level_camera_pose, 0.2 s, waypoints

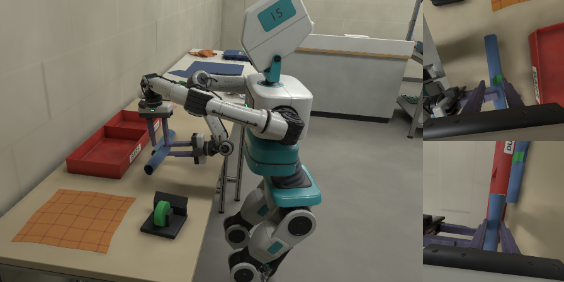R -157 691 1394, -98 14 15, 14 99 -2, 31. L -180 641 1347, 13 99 -3, -97 14 22, 46. Base. Camera 770, 2 42 91, 100 -5 0
R461673599402514515514599498031 L455660587513599497403514522046 B500500500

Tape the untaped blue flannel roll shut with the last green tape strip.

R461673599402514515514599498026 L444661590514599497403514522049
